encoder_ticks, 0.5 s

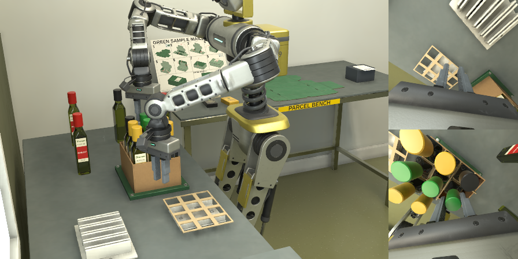R joints 108 2 -116 90 110 -66 30, 404 46 980, 0 1 -100, 76 -65 -1, 33. L joints 103 66 -123 93 -86 68 57, 437 391 922, 0 0 -100, 52 -85 0, 22. Torso joints 462. Base. Camera 714 1587 1522, -28 -89 -35, -95 31 -3
3277,2069,728,3067,3303,1302,2387,33,3220,2797,644,3112,1071,2824,2694,22,462,0,0,2048

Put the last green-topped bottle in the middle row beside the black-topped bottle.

3270,2066,724,3066,3297,1306,2390,56,3219,2797,644,3112,1071,2824,2694,22,462,0,0,2048
